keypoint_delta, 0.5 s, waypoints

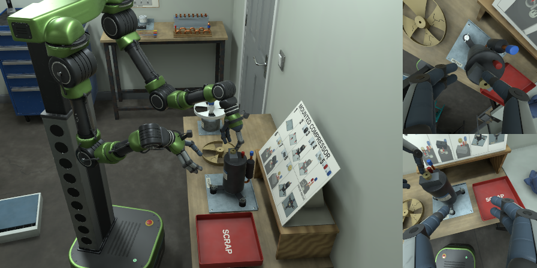R -6 916 1089, 71 71 -6, -9 0 -100, 75, tips 0 -47 145, 12 46 147, -12 46 147. L 136 952 1245, 0 100 0, 57 0 -82, 44, tips 0 31 145, 12 -30 146, -12 -31 146. Base. Camera 2017, 0 59 81, 100 -1 0

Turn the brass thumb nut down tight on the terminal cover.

R499500499501500505501500496t500501500i500500500m500500500 L468500476503501495499501503t500501500i500500500m500500500 B500500500
